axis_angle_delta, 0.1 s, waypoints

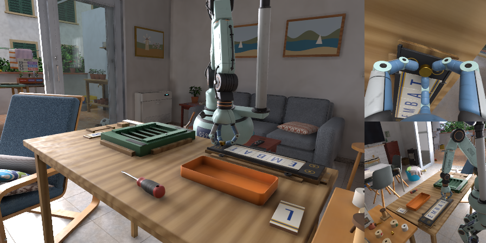R 234 187 29, 0 0 -100, -97 25 0, 31, tips 0 -24 132, 20 12 132, -20 12 132. Base. Camera 1058 636 319, -76 -61 -21, -63 78 3

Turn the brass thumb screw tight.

position: 0.0 0.0 0.0; rotation: 0.00 0.00 1.00 15.2; gripper: 3.1; thumb: 0.0 0.1 0.0; index: 0.0 -0.1 0.0; middle: 0.0 -0.1 0.0
base: 0.0 -0.1 0.0
